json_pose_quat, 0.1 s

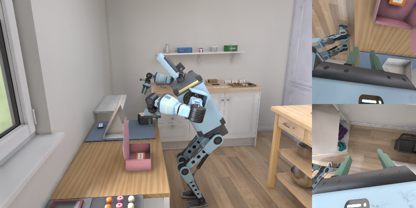R 449 -697 978, 38 14 -91, 35 -94 1, 76. L 380 385 989, -2 -26 -96, 100 -10 1, 36. Base. Camera 425 1909 1567, -4 -96 -27, -100 5 -3
{"right": {"position": [0.449, -0.697, 0.978], "rotation": [0.034, -0.963, -0.175, -0.204], "gripper": 0.076}, "left": {"position": [0.380, 0.385, 0.989], "rotation": [0.092, 0.734, 0.666, -0.095], "gripper": 0.036}, "base": [0.000, 0.000, 0.000]}

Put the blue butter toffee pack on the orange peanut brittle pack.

{"base": [-0.010, -0.020, 0.072]}
